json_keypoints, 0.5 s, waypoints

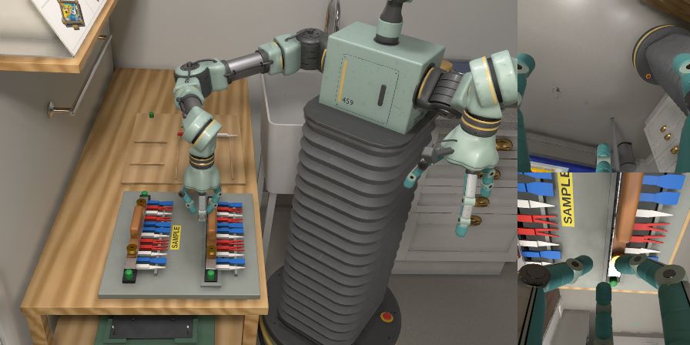R 557 -191 959, 1 0 -100, -23 97 0, 27, tips 0 -22 147, 19 11 146, -19 11 146. L 512 368 1259, 0 0 -100, 0 -100 0, 142, tips 0 82 147, 71 -41 147, -71 -41 147. Base. Camera 1352 494 1818, -69 -45 -57, -59 81 7
{"right": {"points": [555.8, -191.1, 1079.5, 562.5, -213.9, 959.5, 551.5, -167.9, 959.5], "thumb": [0.0, -21.7, 146.6], "index": [18.5, 11.2, 146.1], "middle": [-18.8, 10.8, 146.3]}, "left": {"points": [511.9, 368.6, 1379.1, 511.7, 287.1, 1259.4, 511.6, 449.2, 1258.9], "thumb": [0.0, 82.0, 146.6], "index": [71.1, -41.1, 146.5], "middle": [-71.1, -41.1, 146.5]}, "base": [0.0, 0.0, 0.000]}

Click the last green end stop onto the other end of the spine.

{"right": {"points": [430.9, -363.6, 1077.1, 439.4, -386.0, 957.2, 422.6, -341.8, 957.0], "index": [18.6, 11.4, 146.0], "middle": [-18.2, 11.2, 145.8]}, "left": {"points": [511.3, 366.6, 1379.9, 511.2, 285.4, 1260.0, 511.1, 447.5, 1259.8]}}
